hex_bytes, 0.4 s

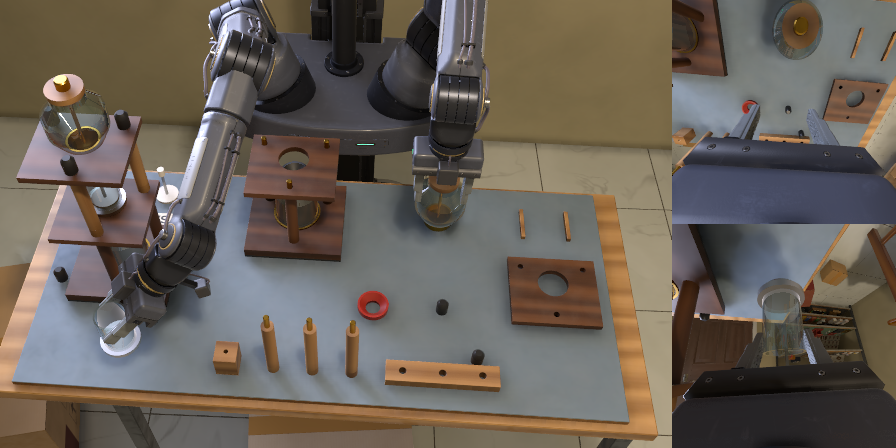R -383 1141 654, -67 71 -20, 28 0 -96, 56. L 177 1043 846, 0 100 0, 100 0 -7, 67. Base. Camera 1280, 0 80 60, 100 0 0

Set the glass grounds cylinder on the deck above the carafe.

7F09123936B67F96C4957800804801800800800632800800800
